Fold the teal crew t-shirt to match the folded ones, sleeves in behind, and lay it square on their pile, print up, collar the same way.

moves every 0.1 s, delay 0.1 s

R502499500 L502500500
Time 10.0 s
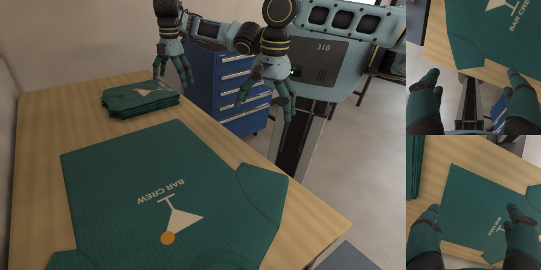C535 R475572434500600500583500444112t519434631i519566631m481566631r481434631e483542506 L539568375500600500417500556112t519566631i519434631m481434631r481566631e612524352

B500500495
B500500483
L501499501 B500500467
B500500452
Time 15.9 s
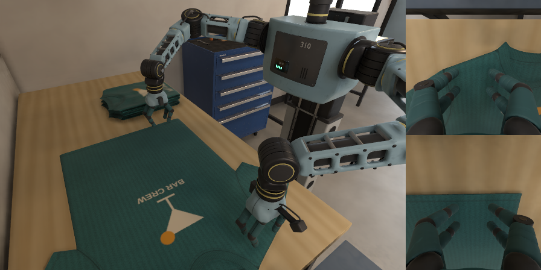C535 R454625453500600500584500554050t519467631i519533631m481533631r481467631e490541515 L536626327500600499416500446049t519533631i519467631m481467631r481533631e609550330

L501499501
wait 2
R501505500 L500505502
R500510500 L499510502
R500514500 L499514502
R500514501 L500514501e495502501
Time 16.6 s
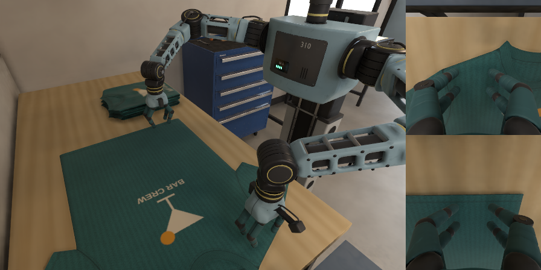C535 R454627453500600500584500554050t519467631i519533631m481533631r481467631e490542514 L535628327500600500416500446049t519533631i519467631m481467631r481533631e609551330

R501512501 L501512501
R501510501 L501510501500499501500
R501507500 L501507501
R501506500 L501506501
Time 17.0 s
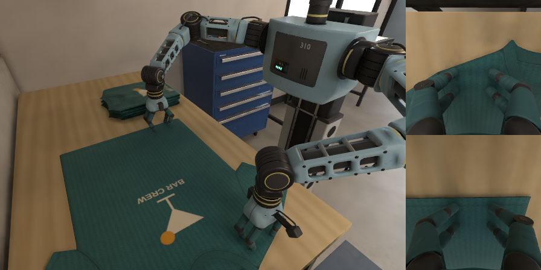C535 R454631453500600500584499554050t519467631i519533631m481533631r481467631e489544513 L535631328500600500416500446049t519533631i519467631m481467631r481533631e608551330

R501504500 L500504500500500500500
Re500506501
R501501501 L501501500
hold
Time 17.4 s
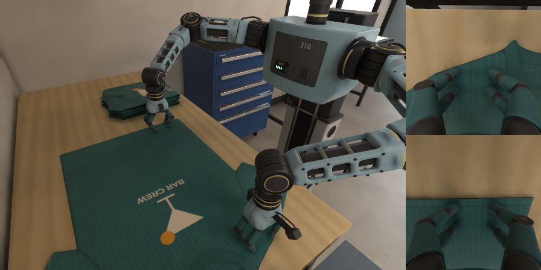C535 R454633453500600500584500554050t519467631i519533631m481533631r481467631e489545513 L535633328500600500416500446049t519533631i519467631m481467631r481533631e607552330

hold
hold
Rt500505500i500495500m500495500r500505500 Lt500495500i500505500m500505500r500495500
hold
Rt500505500 L501501501t500495500i500505500
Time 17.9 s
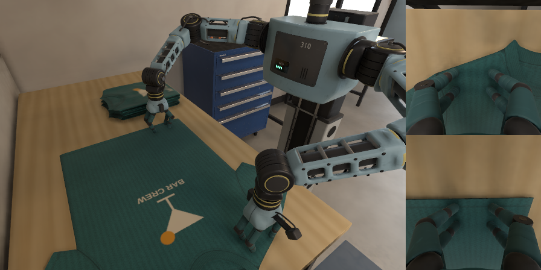C535 R454633453500600500584500554047t519469631i519532631m481532631r481468631e489546513 L535633327500600500416500446046t519531631i519469631m481468631r481531631e607552330

Rt500505500i500495500m500495500r500505500 Lt500495500i500505500m500505500r500495500
Rt500505500i500495500m500495500r500505500 Lt500495500i500505500m500505500r500495500
Rt500505500i500495500m500495500r500505500 Lt500495500i500505500m500505500r500495500
Rt500505500i500495500m500495500r500505500 L501502500t500495500i500505500m500505500r500495500
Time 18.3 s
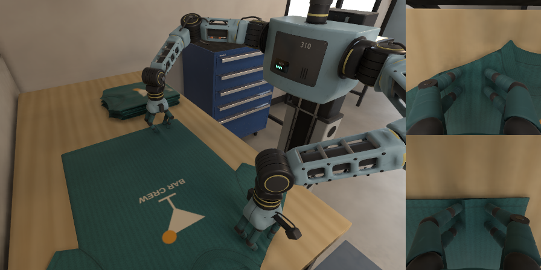C535 R454633453500600500584500554036t519474631i519526631m481527631r481473631e489546513 L535633328500600500416500446035t519526631i519474631m481472631r481527631e607552330

Rt500505500i500495500m500495500r500505500 Lt500495500i500505500m500505500r500495500
Rt500505500i500495500m500495500r500505500 Lt500495500i500505500m500505500r500495500
Rt500505500i500495500m500495500r500505500 Lt500495500i500506500m500505500r500495500
Rt500505500i500495500m500495500r500505500 Lt500495500i500506500m500505500r500495500
